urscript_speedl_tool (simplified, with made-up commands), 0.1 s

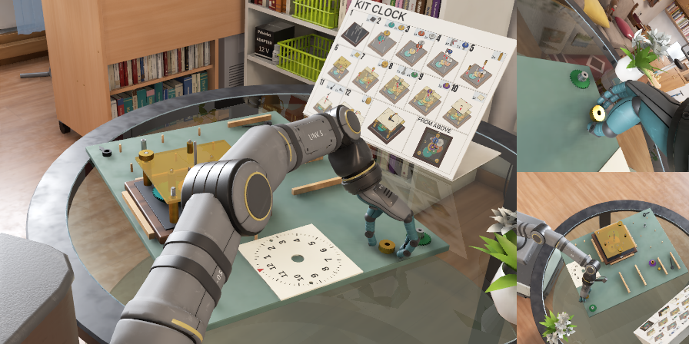R 231 624 876, 0 100 0, 88 0 -47, 37, tips 12 15 104, 20 64 106, 5 64 105. Base. Camera 649, 1 49 87, 100 -3 0

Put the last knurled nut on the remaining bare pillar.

speedl(in_tool([0.000, 0.000, 0.000, 0.00, 0.00, 0.00]), a=5)
rq_move(156)
set_thumb([-0.001, 0.053, 0.010])
set_index([0.000, -0.056, 0.008])
set_middle([0.000, -0.051, 0.000])
set_base([0.000, 0.000, 0.00])
